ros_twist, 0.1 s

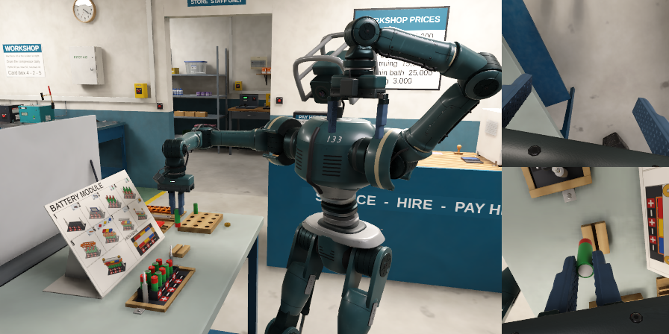R 448 -318 175, -1 -1 -100, 56 -83 0, 17. L 330 255 494, 0 0 -100, 0 100 0, 110. Base. Camera 1078 711 610, -67 -71 -23, -73 68 1

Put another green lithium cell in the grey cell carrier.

right_twist: {linear: {x: 0.156, y: 0.183, z: 0.020}, angular: {x: 0.00, y: 0.00, z: 0.00}}
right_gripper: {position: 0.000}
left_twist: {linear: {x: 0.000, y: 0.000, z: 0.000}, angular: {x: 0.00, y: 0.00, z: 0.00}}
left_gripper: {position: 0.110}
cmd_vel: {linear: {x: 0.000, y: 0.000}, angular: {z: 0.00}}
